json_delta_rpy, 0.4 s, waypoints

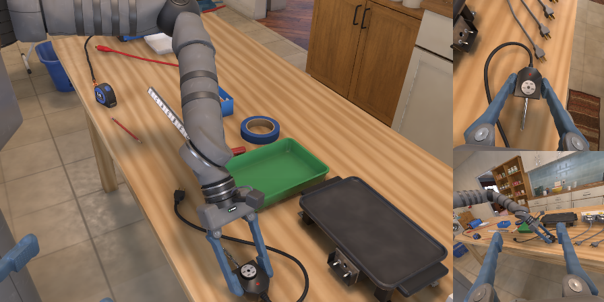R 325 -229 268, 55 83 -7, 83 -55 -9, 124. L 555 -41 27, 35 -47 -81, -80 -60 1, 53. Camera 530 -527 688, -3 80 -60, 100 4 0

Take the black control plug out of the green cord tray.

{"right": {"position": {"x": 0.0, "y": -0.1, "z": 0.1}}, "left": {"position": {"x": -0.2, "y": 0.2, "z": -5.2}, "rotation": {"roll": 0.1, "pitch": 0.0, "yaw": -0.6}, "grip": 0.61}}
